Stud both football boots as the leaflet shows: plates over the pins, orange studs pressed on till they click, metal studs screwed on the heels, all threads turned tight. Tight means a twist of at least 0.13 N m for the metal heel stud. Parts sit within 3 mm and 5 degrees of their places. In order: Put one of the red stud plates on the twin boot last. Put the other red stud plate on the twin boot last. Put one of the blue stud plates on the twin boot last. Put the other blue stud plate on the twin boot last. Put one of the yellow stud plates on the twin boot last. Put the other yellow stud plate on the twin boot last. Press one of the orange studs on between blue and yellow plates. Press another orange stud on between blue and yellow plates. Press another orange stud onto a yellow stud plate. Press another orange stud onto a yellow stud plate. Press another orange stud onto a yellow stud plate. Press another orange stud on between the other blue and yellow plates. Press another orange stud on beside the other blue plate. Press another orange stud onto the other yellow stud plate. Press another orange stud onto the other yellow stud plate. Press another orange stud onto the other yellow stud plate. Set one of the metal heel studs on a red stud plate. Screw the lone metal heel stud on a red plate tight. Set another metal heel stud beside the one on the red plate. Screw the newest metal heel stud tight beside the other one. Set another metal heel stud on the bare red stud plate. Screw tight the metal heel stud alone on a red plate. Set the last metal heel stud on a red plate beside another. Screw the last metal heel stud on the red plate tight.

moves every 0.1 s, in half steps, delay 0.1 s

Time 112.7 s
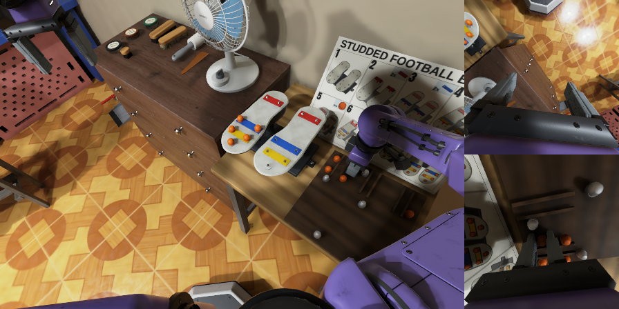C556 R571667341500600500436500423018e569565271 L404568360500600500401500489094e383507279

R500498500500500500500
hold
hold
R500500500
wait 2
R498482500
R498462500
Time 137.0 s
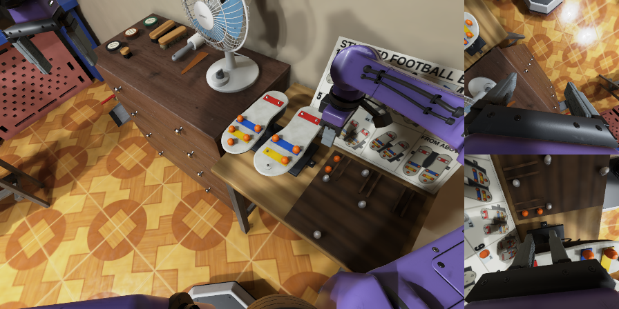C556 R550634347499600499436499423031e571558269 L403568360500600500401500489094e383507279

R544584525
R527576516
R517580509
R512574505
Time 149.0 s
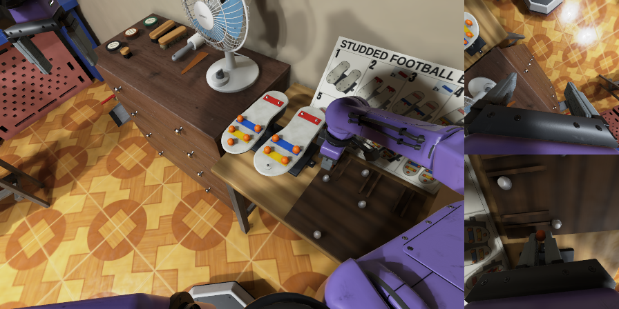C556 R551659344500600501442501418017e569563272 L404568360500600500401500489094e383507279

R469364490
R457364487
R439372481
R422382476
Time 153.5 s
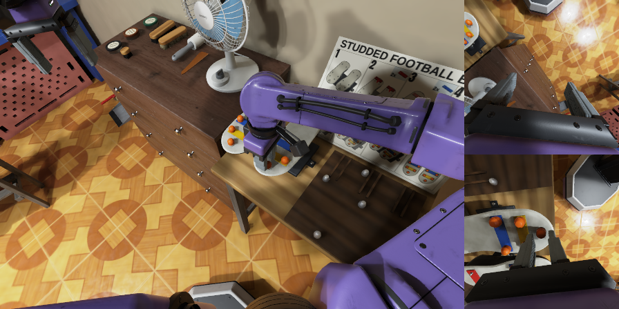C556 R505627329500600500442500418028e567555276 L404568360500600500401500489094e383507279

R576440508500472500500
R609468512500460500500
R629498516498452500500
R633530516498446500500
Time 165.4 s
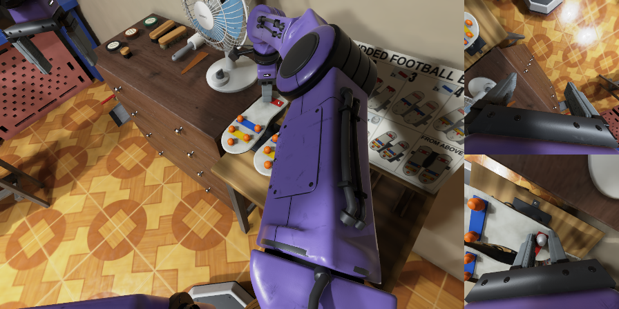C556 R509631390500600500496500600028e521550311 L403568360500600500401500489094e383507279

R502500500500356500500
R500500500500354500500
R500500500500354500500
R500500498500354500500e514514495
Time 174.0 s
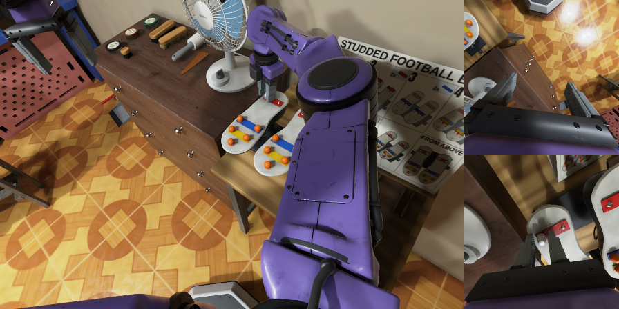C556 R509631389500600500569500427028e528560309 L404568360500600500401500489094e383507279

R500500500500356500500e504514494
R500500500500394500500
hold
hold
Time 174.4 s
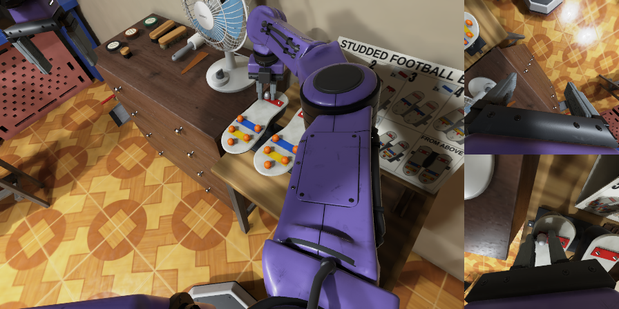C556 R509631389500600500600500491028e528562309 L404568360500600500401500489094e383507279

R500498500500492500472
hold
hold
hold
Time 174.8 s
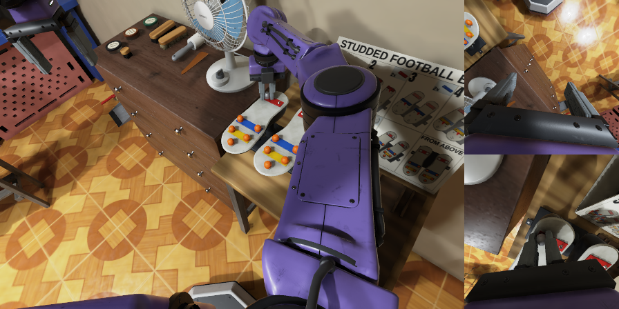C556 R510631389500600500600500497018e528562309 L404568360500600500401500489094e383507279

R500500500500508500500
R500500500500546500500
R500500500500592500500
R500500500500628500500
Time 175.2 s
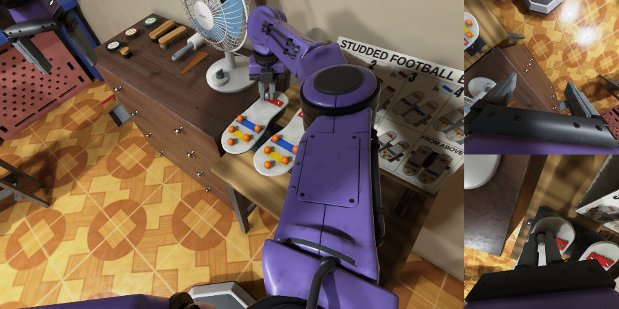C556 R510631389500600500598500478018e528562309 L404568360500600500401500489094e383507279

R500500500500644500500e500490498
R500500500500648500500
R500500500500650500500
R500500500500650500500
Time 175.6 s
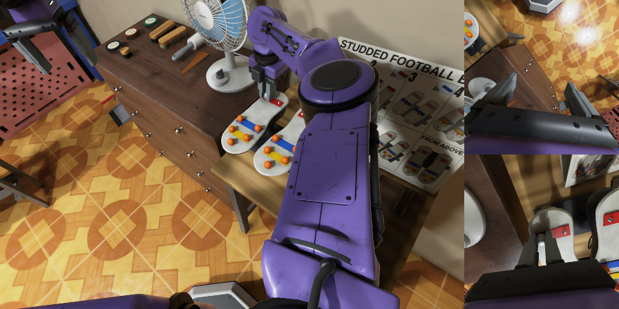C556 R510631389500600500553500415018e528560309 L404568360500600500401500489094e383507279

R500500500500652500500e498488502
R500500500500652500500
R500500500500652500500
R500500500500650500500e496488500
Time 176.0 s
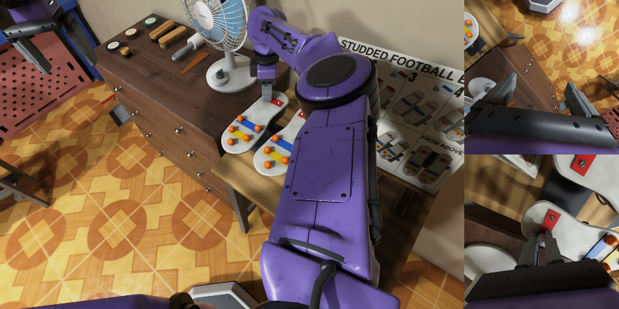C556 R510631390500600500473500404018e527558309 L404568360500600500401500489094e383507279

R500500500500650500500
R500500500500652500500
R500500500500652500500e496492500
R500500500500652500500
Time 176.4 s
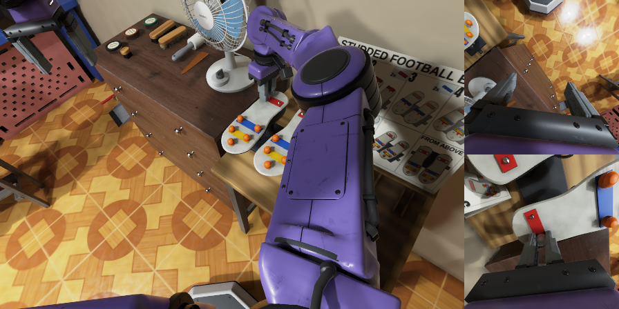C556 R510631390500600500411500454018e526556310 L404568360500600500401500489094e383507279

R500500500500652500500
R498500500500652500500
R498500500500652500500
R498500500500650502500
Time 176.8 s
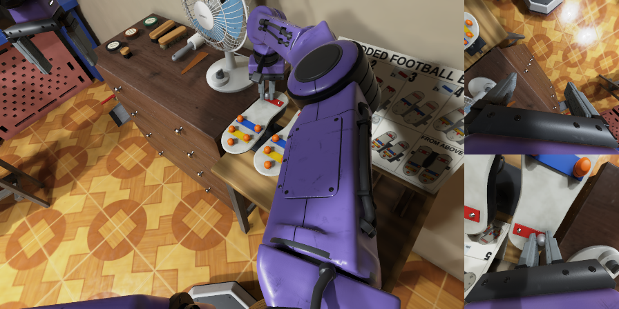C556 R510631390500600500406501535018e524554310 L404568360500600500401500489094e383507279

R498500500500650502500e492488501
R498500500500650500500
R498498500500652500500
R498498500502652500500e494486502
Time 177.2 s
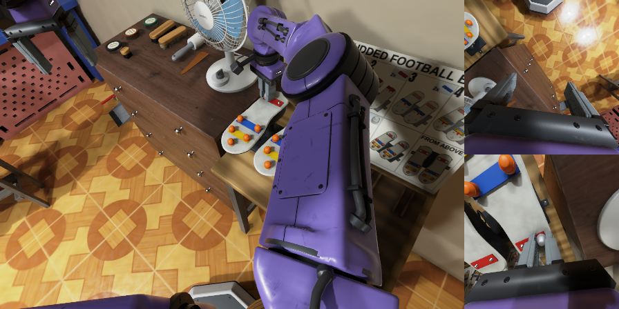C556 R510631389500600500452500588018e523552310 L404568360500600500401500489094e383507279

R498498500502644500500
R500498500500606500500
hold
hold
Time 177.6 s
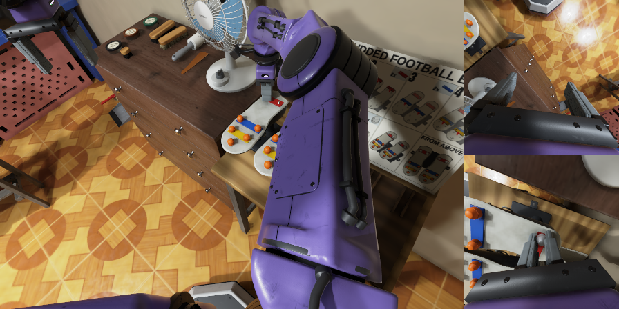C556 R510631389500600500525500597018e521550311 L404568360500600500401500489094e383507279

hold
hold
R498498500
hold
R498498500502500500510
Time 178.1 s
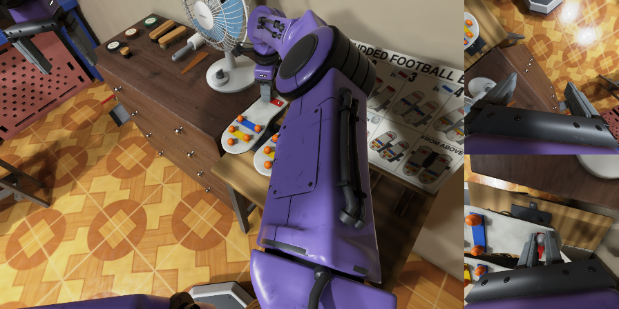C556 R510631389500600500527500596018e521550311 L404568360500600500401500489094e383507279

hold
hold
hold
R502500500500476500500
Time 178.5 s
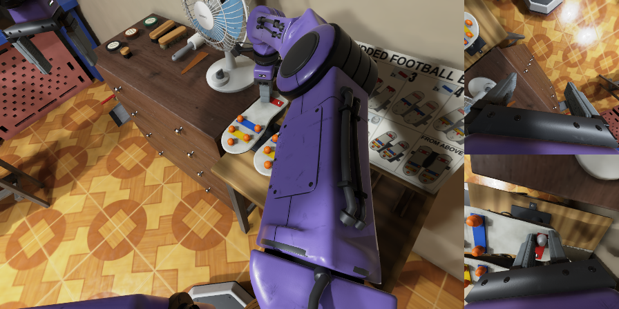C556 R509631389500600500527500596028e522549310 L403568360500600500401500489094e383507279

R502500500500432500500
R500500500498390500500
R500500500500364500500e512516499
R500500500500354498500
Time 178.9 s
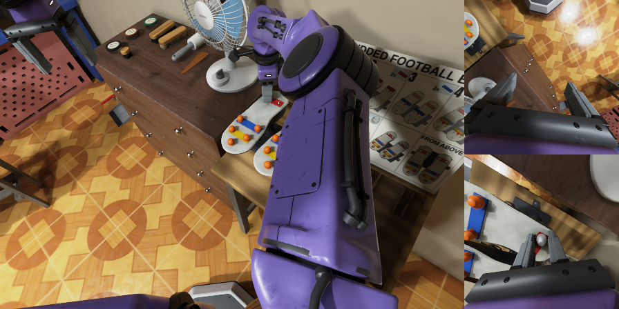C556 R509631390500600500481500598028e522551310 L404568360500600500401500489094e383507279

R500502498500350498500
R500500498500348498500
R500500498500348500500e514516497
R500500500500348500500
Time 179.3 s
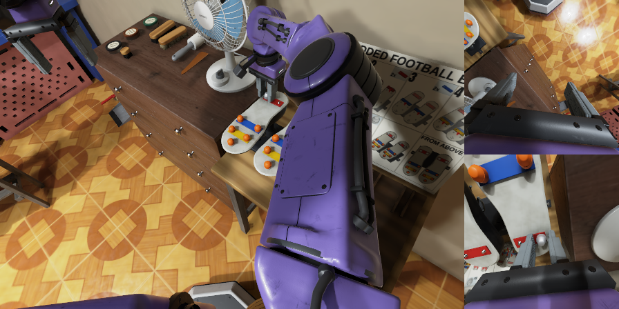C556 R509631389500600500415500553028e524553310 L404568360500600500401500489094e383507279

R500500500500350500500
R500500500500350500500
R500500500500350498500e508516499
R500500500500348498500
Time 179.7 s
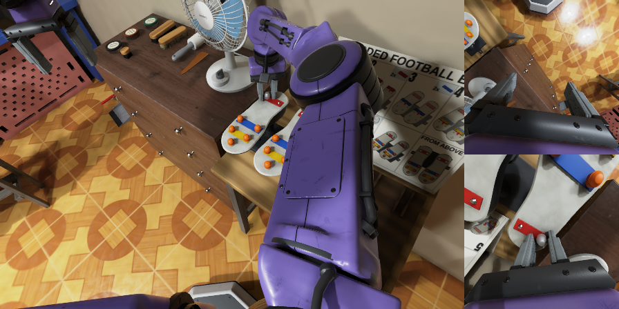C556 R510631389500600500401500484028e526554310 L404568360500600500401500489094e383507279

R500500500500348500500
R500500500500348500500
R500498500500350500500
R500500500500350500500e508514499
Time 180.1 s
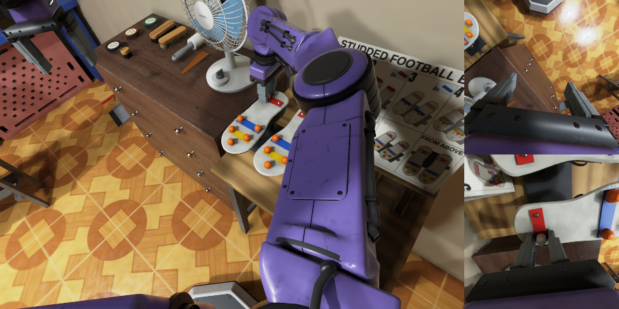C556 R509631390500600500445500416028e527557310 L404568360500600500401500489094e383507279

R500500498500348498500
R500500500500348500500
R500498500500348500500
R500500500500350500500e506516498 Le500498500
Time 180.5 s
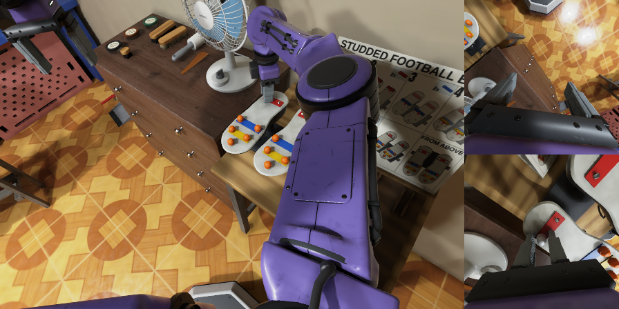C556 R510631389500600500525500403028e527559309 L404568360500600500401500489094e383507279

R498500500502350500500
R500500500502348500500
R500500500502348500500
R500500500500374500500
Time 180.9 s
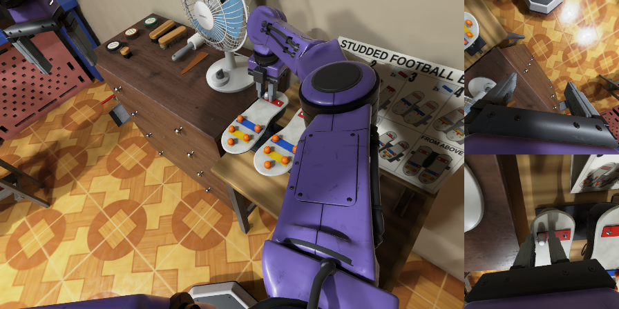C556 R509631389500600500592500462028e528561309 L404568360500600500401500489094e383507279

R500500500500418500500
hold
hold
R500500500500496500472
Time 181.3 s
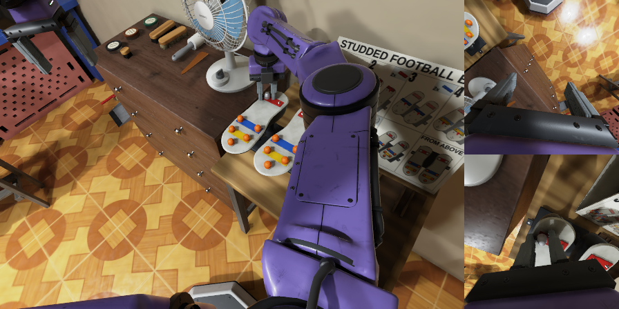C556 R509631390500600500600500496028e528562309 L403568360500600500401500489094e383507279

hold
hold
hold
R500500500500524500500e502506498
R500500500500566500500
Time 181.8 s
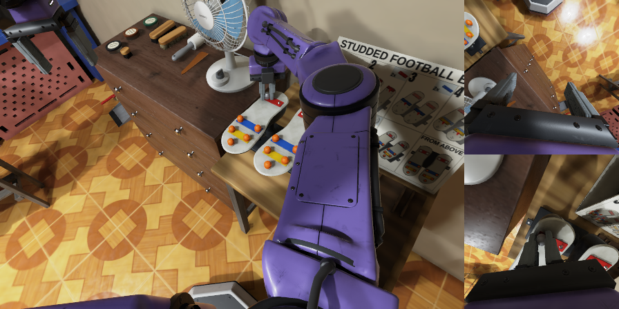C556 R510631390500600500600500497017e528562309 L404568360500600500401500489094e383507279

R500500500500606500500
R500500500500630500500
R498500500500638500500
R498500500500642500500e498490500
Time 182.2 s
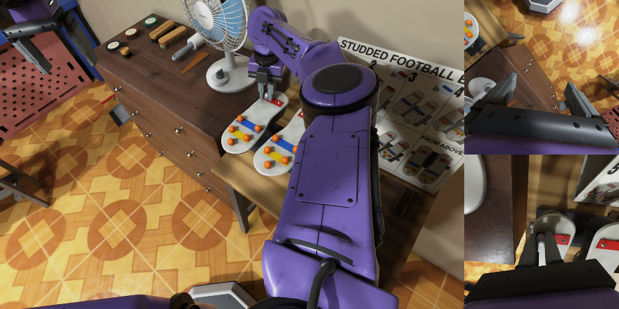C556 R510631390500600500584500446017e528560309 L404568360500600500401500489094e383507279

R498500500500642500500
R498500500500642500500
R498500500500642500500
R498500500500644500500e496490502
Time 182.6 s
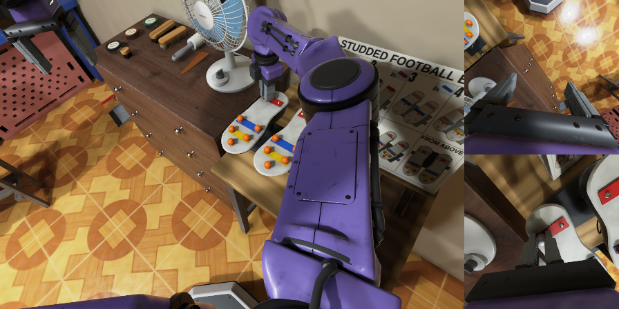C556 R510631390500600500522500402017e527559309 L404568360500600500401500489094e383507279

R498500500500644500500
R500500500500644500500
R498500500500644500500
R500500500500644502500e496490502
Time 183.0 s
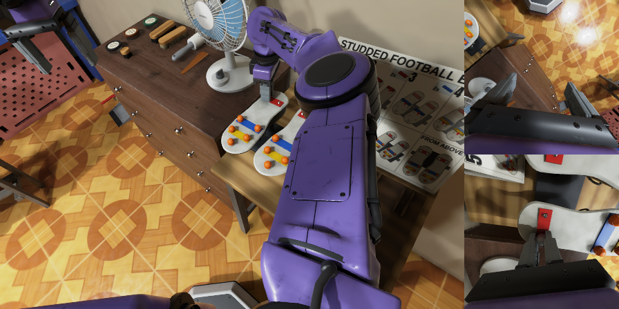C556 R510631389500600500446500416017e526557310 L404568360500600500401500489094e383507279

R500500500500642502500
R498500500500642502500
R498500500500642502500
R498500500500644500500e494490500
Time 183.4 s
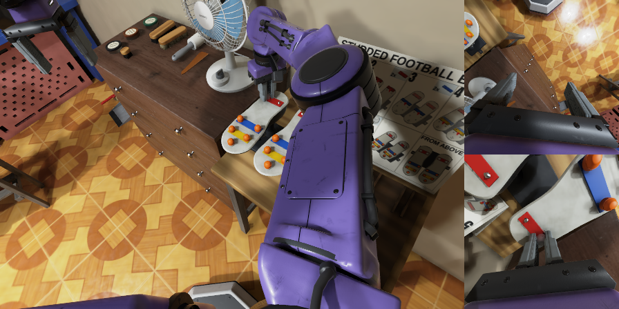C556 R510631389500600500403500478017e525555310 L404568360500600500401500489094e383507279

R498500500500644500500
R498500500500644500500
R500500500500644500500
R500500500500644500500
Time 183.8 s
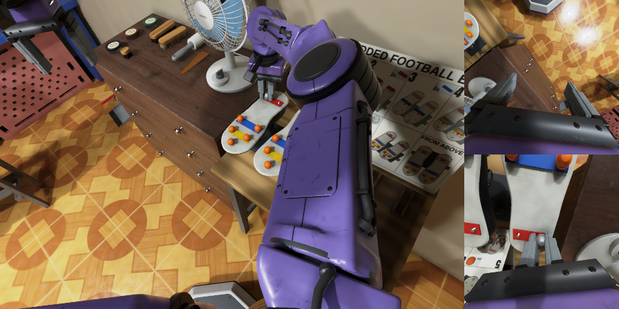C556 R510631389500600500415500553017e524553310 L404568360500600500401500489094e383507279

R500500500500644500500e492490499
R500500500500644500500
R500500500502622500500
R500498500502580500500
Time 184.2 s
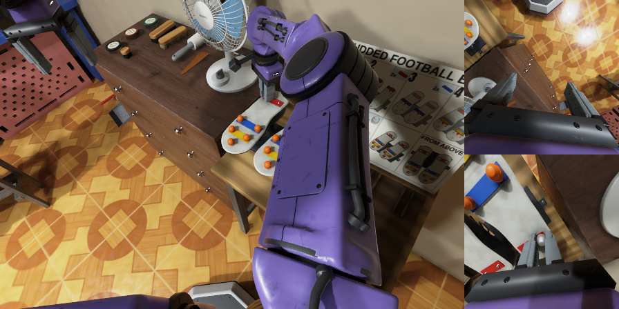C556 R509631389500600500476500597018e522551310 L403568360500600500401500489094e383507279

hold
R500498500500514500500
hold
hold
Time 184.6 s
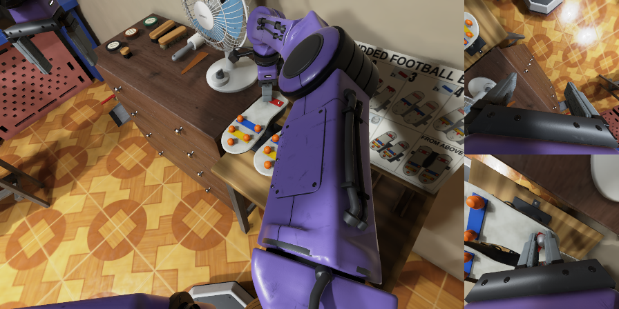C556 R509631389500600500501500600018e522550310 L404568360500600500401500489094e383507279

hold
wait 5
R500496500500528500500
R500496500500554500500
R500496500500554500500
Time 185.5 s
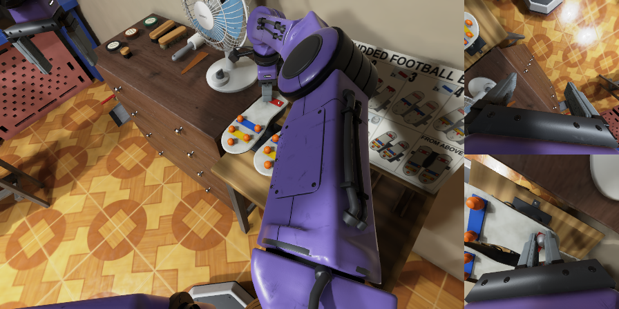C556 R509631389500600500508500600017e522550311 L404568360500600500401500489094e383507279

hold
hold
hold
hold
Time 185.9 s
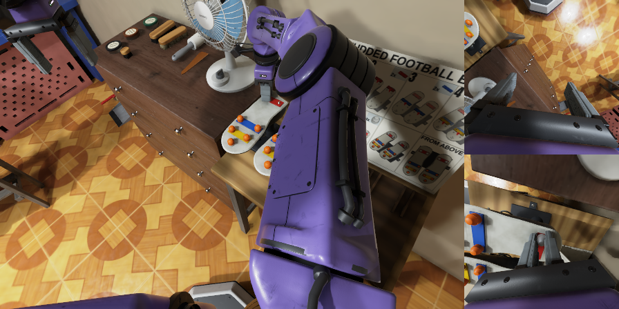C556 R509631389500600500526500596017e521550311 L404568360500600500401500489094e383507279

hold
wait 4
R500496500500502500511
hold
hold
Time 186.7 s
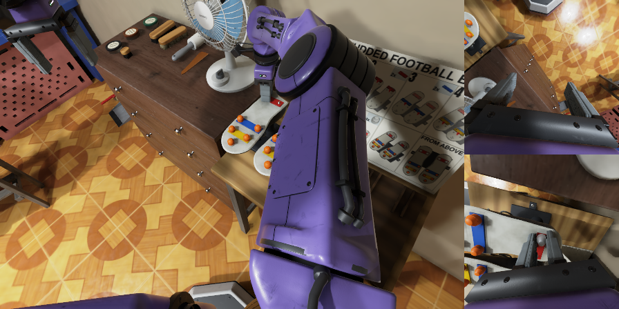C556 R510631390500600500527500596028e521550311 L404568360500600500401500489094e383507279

hold
R500490498
R500472498
R500446496500496500500e519472489
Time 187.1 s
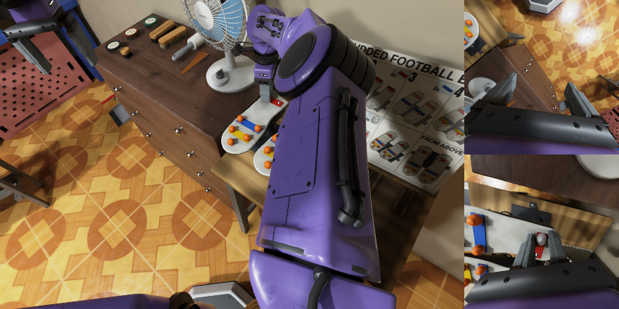C556 R510630390500600500527500596028e521550311 L404568360500600500401500489094e383507279

R501422492500488500500e523458486
R508408471500474500503
R519408437500458500500
R530424402500442500500
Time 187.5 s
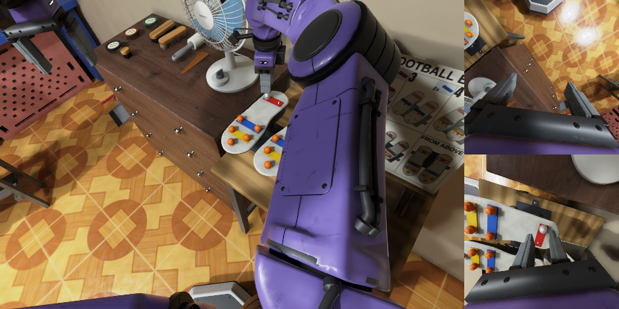C556 R510617386501600500517500599031e528540307 L403568360500600500401500489094e383507279

R536448376500430500500e623430411
R537474360498420500500e628460402
R537496354498412500500e626490397
R537512354498404500500e620514395
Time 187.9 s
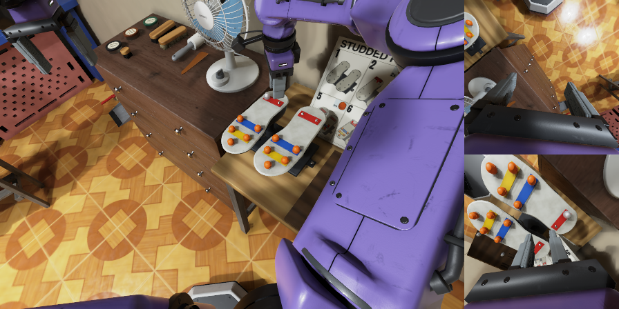C556 R516610366501600501477499597031e547530292 L404568360500600500401500489094e383507279

R535522354498398500500e615538392
R535532356496394500500e607560390
R535540356496392500500
R537548358496392500500
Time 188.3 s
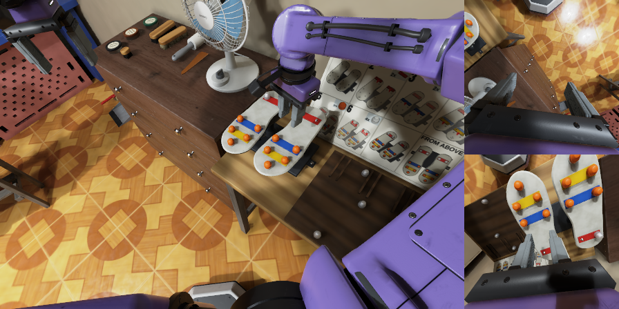C556 R522613346500600501434499575031e561535279 L403568360500600500401500489094e383507279

R535556362498390500500
R532562366498392500500
R532568370498394500500e527686358
R530576372498398498500
